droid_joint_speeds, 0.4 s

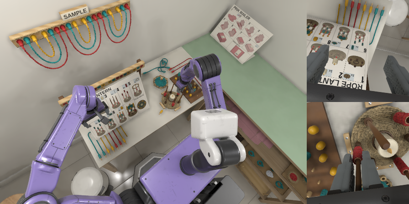R joints 139 3 -26 116 40 -33 -39, 409 -408 105, 0 0 -100, 6 100 0, 17. L joints 138 42 63 105 89 110 -161, 452 165 365, 0 0 -100, 0 100 0, 94. Torso joints 779. Base. Camera 121 182 1096, 30 -34 -89, -62 -78 9

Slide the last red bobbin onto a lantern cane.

[-0.02, 0.00, 0.01, -0.01, 0.02, 0.01, -0.01, 0.86, 0.00, -0.01, 0.00, -0.01, 0.00, 0.00, 0.00, 0.00, 0.000, 0.000, 0.000, 0.000]
